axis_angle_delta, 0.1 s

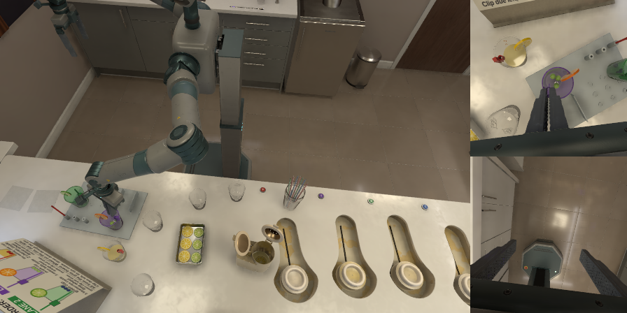R 621 2 396, 0 0 -100, 0 -100 0, 128. L 297 729 159, 16 13 -98, 90 -43 9, 5. Base. Camera -222 1100 1202, 4 -55 -83, -100 -9 1

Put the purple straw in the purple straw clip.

right position: 0.0 0.0 0.0; rotation: 0.61 -0.79 -0.07 0.1
left position: 0.0 0.0 -1.1; rotation: 0.80 -0.53 0.28 0.1; gripper: 0.6
base: 0.0 0.0 0.0
